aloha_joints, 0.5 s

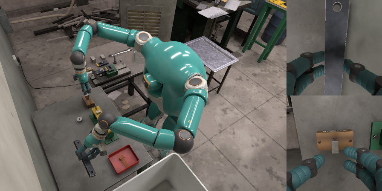R joints 99 72 -73 107 99 -89 -32, 472 -225 123, -1 0 -100, 1 100 0, 28, tips 0 -23 146, 12 22 147, -12 22 147. L joints 96 61 -65 92 -110 75 54, 646 190 163, 52 -4 -85, 85 -1 52, 21, tips 0 19 145, 12 -19 146, -12 -19 146. Torso joints 450. Base. Camera 699 645 1033, -41 -53 -74, -83 56 5
[1.679, 1.064, -1.138, 1.614, -1.915, 1.303, 0.945, 0.17, 0.000, 0.019, 0.145, 0.012, -0.019, 0.146, -0.012, -0.019, 0.146, 1.730, 1.253, -1.272, 1.861, 1.730, -1.549, -0.566, 0.22, 0.000, -0.023, 0.146, 0.012, 0.022, 0.147, -0.012, 0.022, 0.147, 0.450, 0.000, 0.000, 0.000]

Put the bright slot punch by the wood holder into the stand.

[1.680, 1.065, -1.137, 1.616, -1.914, 1.305, 0.946, 0.05, 0.000, -0.012, 0.129, 0.012, 0.010, 0.132, -0.012, 0.010, 0.131, 1.654, 1.233, -1.296, 1.880, 1.660, -1.480, -0.541, 0.12, 0.000, -0.016, 0.146, 0.012, 0.016, 0.147, -0.012, 0.015, 0.147, 0.450, 0.000, 0.000, 0.000]
